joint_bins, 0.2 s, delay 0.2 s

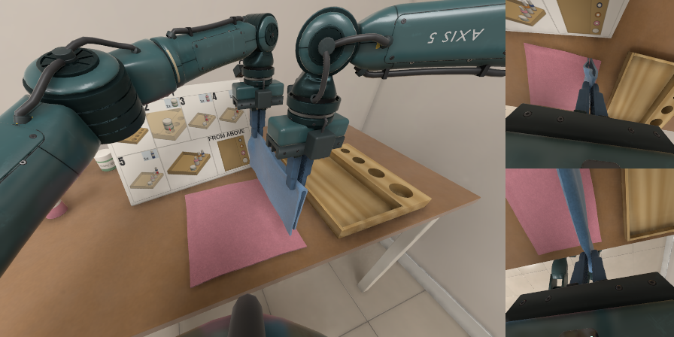R joints 128 31 -104 111 -57 85 -123, 367 -88 181, 0 1 -100, 30 -95 -1, 9. L joints 110 -6 -97 40 109 -99 64, 556 -24 186, 0 0 -100, 30 -95 0, 5. Torso joints 243. Base. Camera 116 -2 404, 79 -2 -61, -2 -100 0

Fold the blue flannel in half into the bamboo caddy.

128 128 128 128 128 128 128 11 128 129 128 129 128 128 129 0 128 139 100 128
